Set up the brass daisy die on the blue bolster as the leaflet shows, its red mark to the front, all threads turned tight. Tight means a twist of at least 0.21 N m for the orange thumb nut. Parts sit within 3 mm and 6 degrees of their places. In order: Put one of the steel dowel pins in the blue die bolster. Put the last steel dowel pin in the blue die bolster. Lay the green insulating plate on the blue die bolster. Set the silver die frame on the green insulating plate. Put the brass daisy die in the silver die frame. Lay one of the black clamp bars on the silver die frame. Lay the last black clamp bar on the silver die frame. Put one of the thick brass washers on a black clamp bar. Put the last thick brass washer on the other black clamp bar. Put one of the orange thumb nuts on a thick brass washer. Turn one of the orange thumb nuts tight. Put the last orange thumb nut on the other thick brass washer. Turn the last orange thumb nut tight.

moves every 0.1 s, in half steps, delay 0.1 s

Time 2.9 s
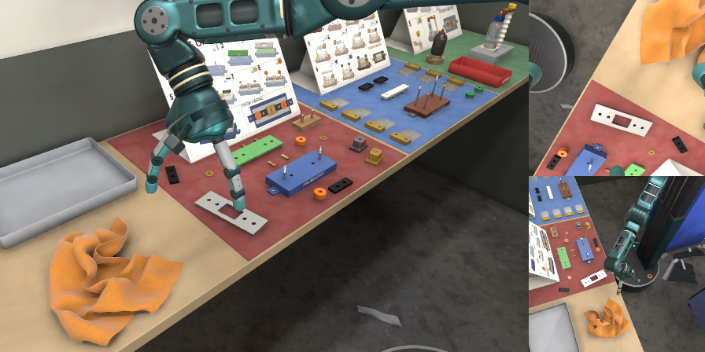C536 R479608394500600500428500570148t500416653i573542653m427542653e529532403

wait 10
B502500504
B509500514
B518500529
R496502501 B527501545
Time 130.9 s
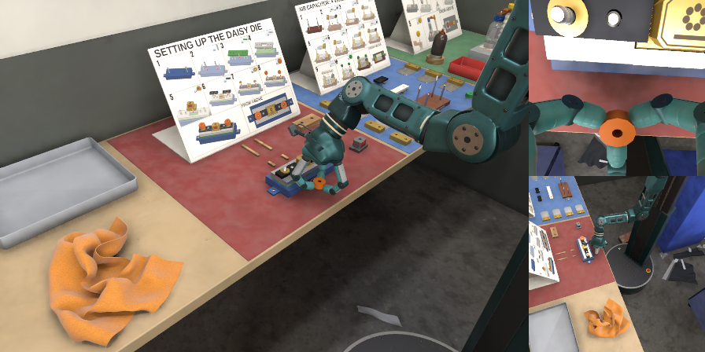C536 R536656455500600500594500533024t500480635i518510635m482510636e592590409

R452466525498432501500
R451474523498430501500
R451480523500430500500
R452484522500430500500
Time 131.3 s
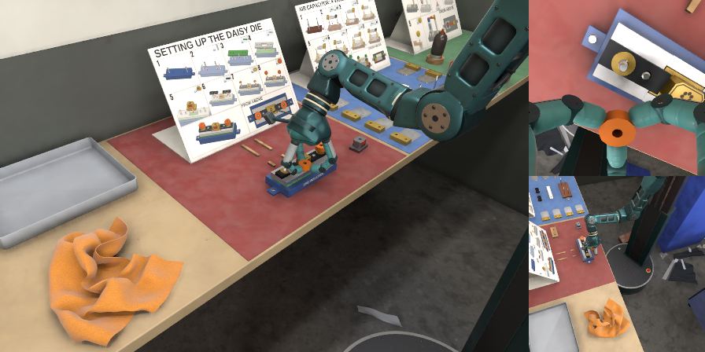C536 R526648459499600500570501572024t500480635i518510635m482510636e581587421

R457494519499440498500
R467506515499454498500
R479510509500470500500
R492506506
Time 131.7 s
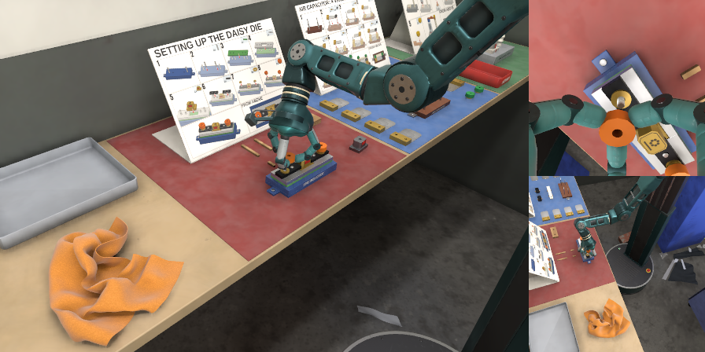C536 R518647463500600500534500594024t500480635i518510635m482510636e568579433

hold
hold
hold
R499502498
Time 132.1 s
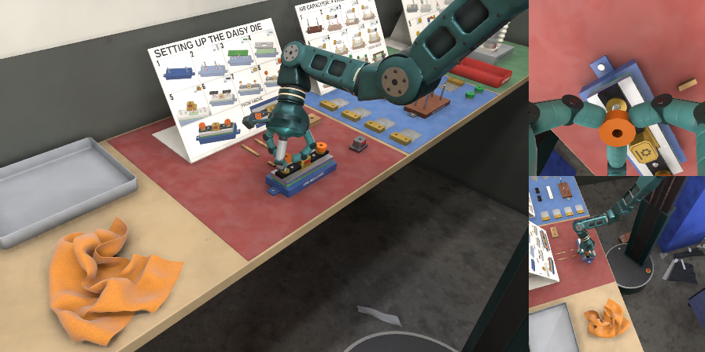C536 R517648464500600500528500596024t500480635i518510635m482510636e566578434

R499506498
R501508497t500504498i494495496m507495496
R502510499
R502510499
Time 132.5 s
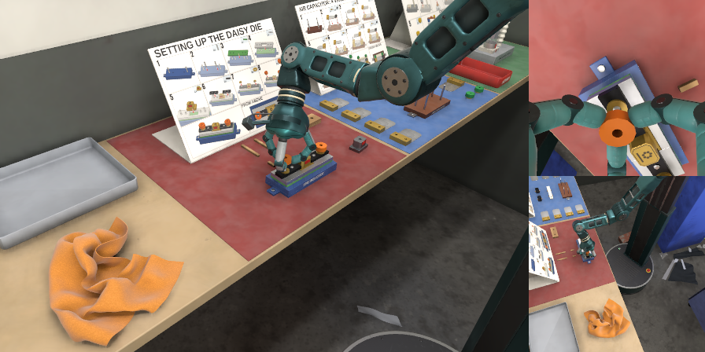C536 R516649464500600500528500596024t500480635i518510635m482510636e566578434

R500510500i494495496m507495496
R498510501i494495496m507495496
R500512500i494495496m506495496
R500508500i494495496m506495496
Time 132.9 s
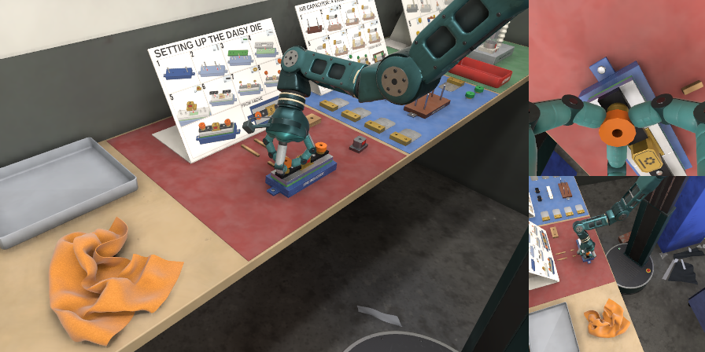C536 R517651464500600500528500596024t500480635i518510635m482510636e566578434

Ri494495496m507495496
Ri494495496m507495496
Ri494495496m506495496
Ri494495496m506495496
R500500500500522500500i494494496m506495496
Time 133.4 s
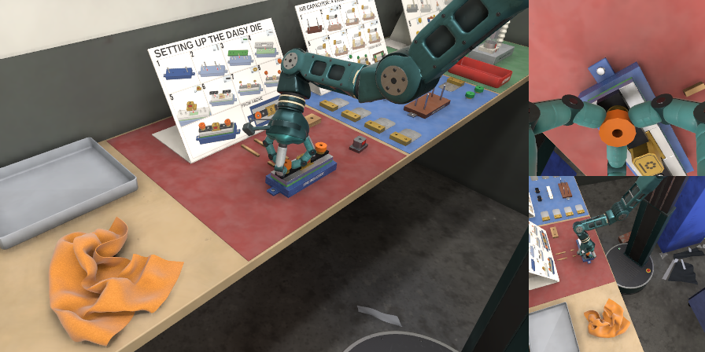C536 R517652464500600500528500596024t500480635i518510635m482510636e566578435

R500500500500560500500i494494496m506495496
R500500500500590500500i494494496m506495496
R500500500500600500500i494494496m506495495
R500500500500602500500i494494496m506494495
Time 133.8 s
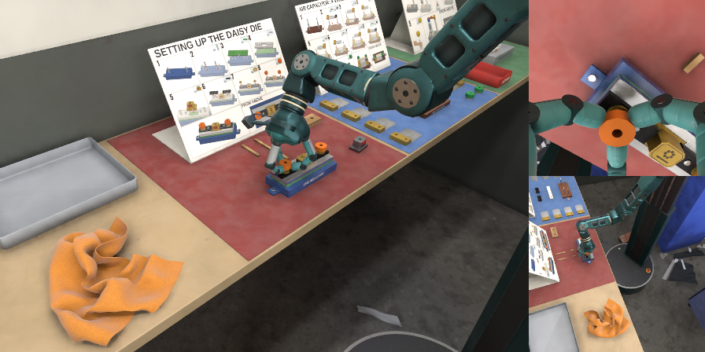C536 R517652464500600500567500574024t500480635i518510635m482510636e571581430

R500500500500602500500i494494496m506494496
R499500498500580500500t500502499i497497498m503497498
R499500498501542502500t500499500i499500500m501500500
Ri501500500m499500500
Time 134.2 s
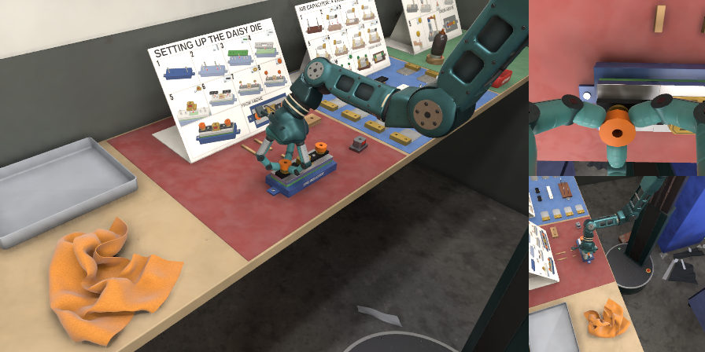C536 R516652464500600499597500525024t500480635i518510636m482510636e579586421

Rt500498500i501501500m499501500
Rt500498500i502501500m498501500
Rt500497500i502501500m498501500
Rt500497500i503502500m497501500
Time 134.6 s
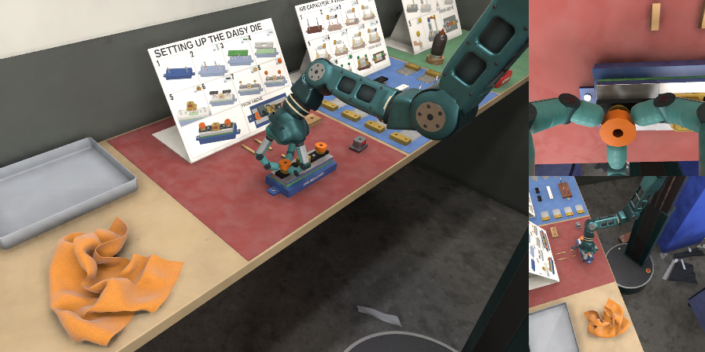C536 R516652464500600500598500520028t500478635i520511636m480511636e580587420

Ri502501500
hold
Rt500499501
R501490502t500499501
R501470502
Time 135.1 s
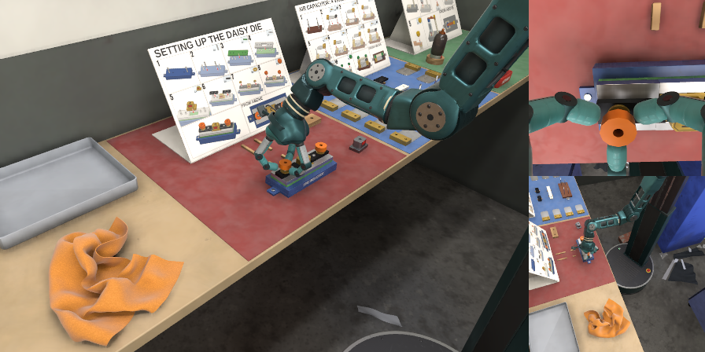C536 R516652463500600500598500520034t500475636i522513636m478513636e580587420

R506466501
R511480502i501500500
R513500501
R508514502
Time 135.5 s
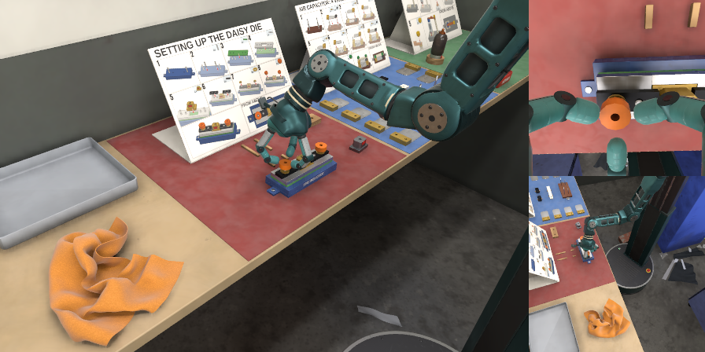C536 R517647464500600500598500520035t500474636i522513636m478513636e581587420

R506516508499498498500
R508510523499496498500
R517508529500494500500t500499502
R528508524500492500500
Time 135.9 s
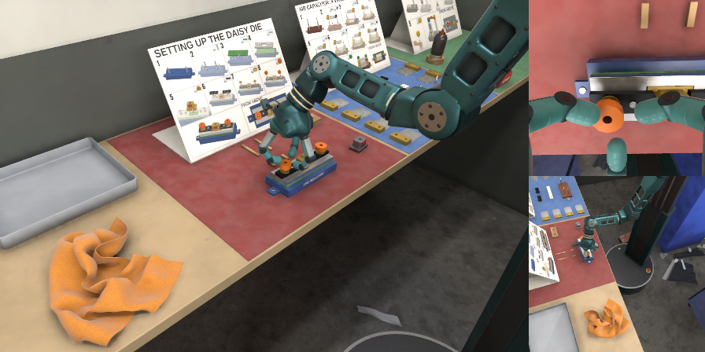C536 R519648466499600500598501521035t500475635i523513636m478513636e580587421

R537508509501492497500t500499502
R536510488499492496500t500499502
R524510472499492496500t500499503
R508510461499492498500
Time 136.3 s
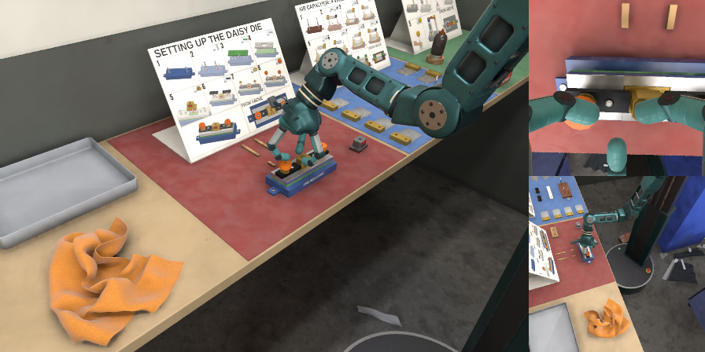C536 R524648468499600500596501526035t500474635i523513636m478513636e582587421

R490508463499490498500
R473508474499490498500t500496504
R465508494499490496500
R466508513501492497500t500494505
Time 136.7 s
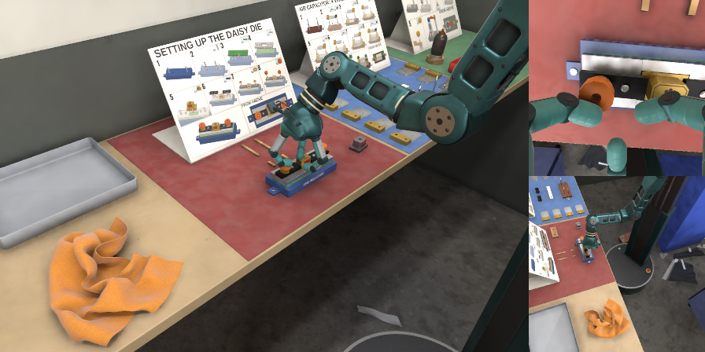C536 R523649463499600500595501532033t500477634i523513636m478513636e583588419

R478508529499492498500t500493505
R493508536499492498500t500492506
R510508534501492497500
R527510526502492499500t500493505
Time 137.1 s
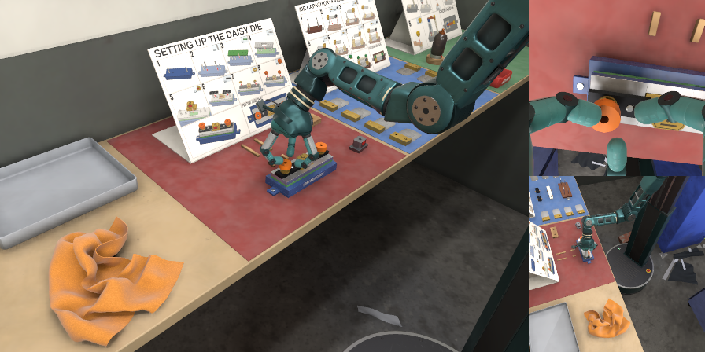C536 R519649467499600499593501538035t500475635i523513636m478513636e578586424

R534512508502492499500t500494505
R534512490501492497500
R526514473499492496500t500499504
R512514461498492494500t500500503
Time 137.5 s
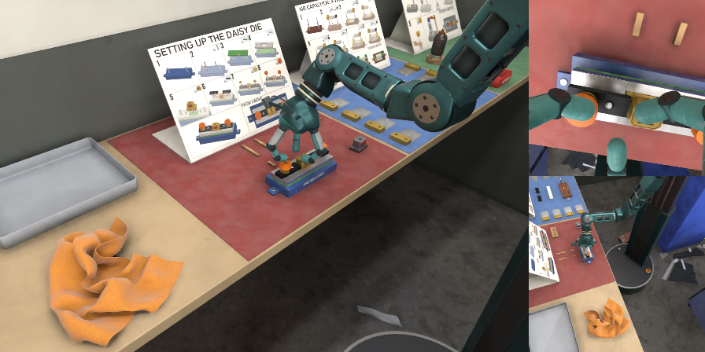C536 R523648470498600501591502542038t500470638i523513636m478513636e580586424

R493514461498492494500t500501503
R477514472499490496500t500499503
R469512489499490498500
R468512509499492498500
